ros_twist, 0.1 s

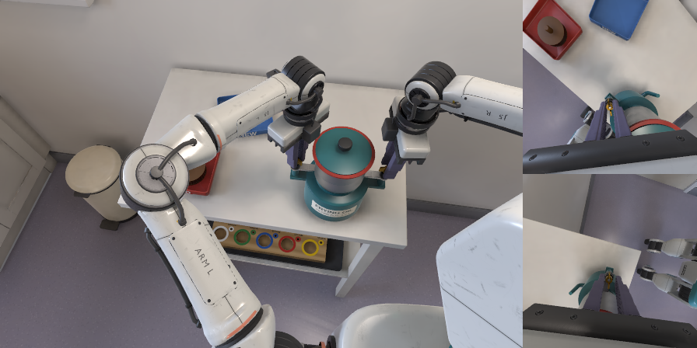R 484 24 176, -1 0 -100, -100 -5 1, 25. L 496 231 169, 1 0 -100, 74 -67 0, 15. Base. Camera 49 233 890, 48 9 -87, 10 -99 -5

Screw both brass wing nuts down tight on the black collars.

right_twist: {linear: {x: -0.004, y: -0.001, z: 0.065}, angular: {x: 0.00, y: 0.00, z: 0.96}}
right_gripper: {position: 0.025}
left_twist: {linear: {x: 0.000, y: 0.000, z: 0.000}, angular: {x: 0.00, y: 0.00, z: 0.00}}
left_gripper: {position: 0.000}
cmd_vel: {linear: {x: 0.000, y: 0.000}, angular: {z: 0.00}}
